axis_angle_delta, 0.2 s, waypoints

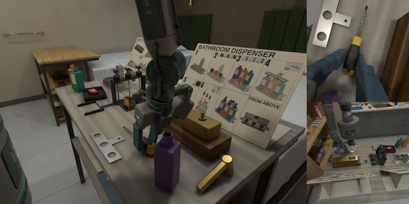R 485 -93 25, 3 29 -96, 99 -12 -1, 31. Camera 195 -447 357, 60 69 -40, 75 -66 -2

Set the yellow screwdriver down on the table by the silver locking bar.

position: 0.0 0.0 -0.7; rotation: -1.00 0.03 0.00 2.0; gripper: 2.1
